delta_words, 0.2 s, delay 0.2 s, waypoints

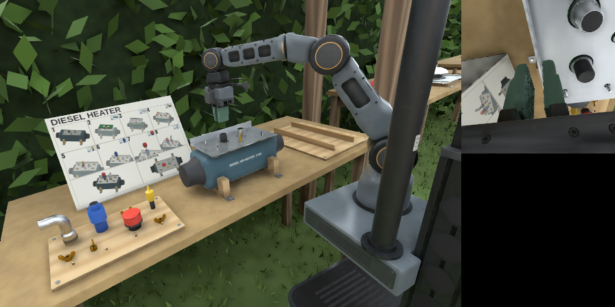R -51 235 860, 0 100 -1, 58 -1 -81, 14. Base. Camera 429, -3 40 92, 100 8 0

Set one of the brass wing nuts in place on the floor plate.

R up 40 tipaway 1 B501500500
